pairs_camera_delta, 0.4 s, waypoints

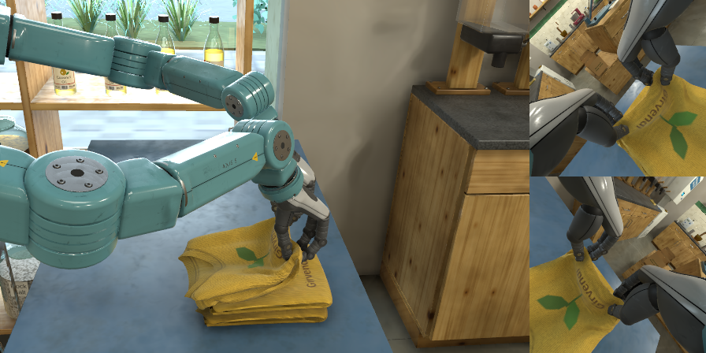R 44 121 880, -20 89 42, 90 0 45, 3, tips 14 40 123, 21 57 125, 4 57 125. L 33 69 982, -20 88 42, -97 -23 1, 0, tips 20 -43 122, 23 -59 126, 4 -57 126. Base. Camera 1417, 5 -89 -45

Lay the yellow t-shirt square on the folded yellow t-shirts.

R: position x=+16 y=+15 z=+10 rotation rx=-0.1 ry=-0.6 rz=+1.5 grip=-3 thumb thumb_x=+6 thumb_y=+31 thumb_z=-16 index index_x=-1 index_y=-22 index_z=-11 middle middle_x=+1 middle_y=-11 middle_z=-6 | L: position x=+15 y=+16 z=+11 rotation rx=-0.2 ry=-0.8 rz=+1.6 grip=-1 thumb thumb_x=+0 thumb_y=-29 thumb_z=-16 index index_x=-3 index_y=+25 index_z=-12 middle middle_x=+1 middle_y=+13 middle_z=-7 | base forward=+0 left=+0 turn_left=+0.0
